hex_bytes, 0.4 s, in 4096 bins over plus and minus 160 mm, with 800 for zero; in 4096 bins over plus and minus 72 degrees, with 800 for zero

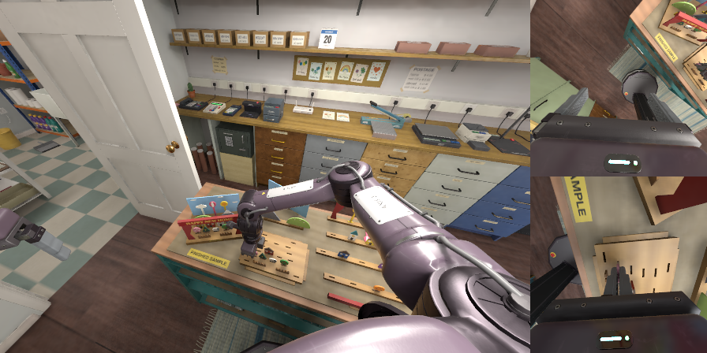R -43 711 340, 0 100 1, 30 -1 96, 2. L -447 346 139, 0 100 1, 93 0 37, 110. Base. Head -22 42. Camera 777, 0 66 75, 100 -1 0

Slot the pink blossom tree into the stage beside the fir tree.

7FF7FE8077FA8027FEE0A804800802800800800000800800800800800
